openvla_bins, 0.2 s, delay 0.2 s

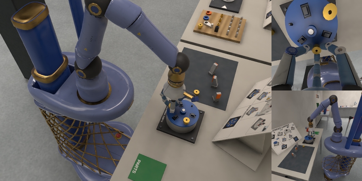R 152 61 1060, 2 62 79, -93 30 -22, 23, tips 0 -20 147, 18 8 147, -17 11 147. Base. Camera 1817, -2 -62 -78

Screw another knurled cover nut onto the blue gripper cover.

133 117 122 128 112 107 77 128 127 128 130 129 128 127 129 128 128 128 128
